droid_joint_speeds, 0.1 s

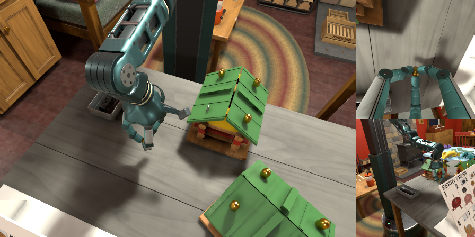R joints 26 42 40 14 -108 22, 530 -196 86, 17 -10 -98, 64 -74 19, 10, tips 0 -14 151, 12 7 151, -11 6 151. Torso joints 790. Base. Camera 818 -150 590, -56 8 -82, 10 99 2

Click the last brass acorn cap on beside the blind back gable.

[0.09, -0.43, 1.01, 0.97, 0.11, 1.78, 0.70, 0.000, 0.000, 0.000, 0.000, 0.000, 0.000, 0.000, 0.000, 0.000, 0.000, 0.000, 0.000, 0.00]
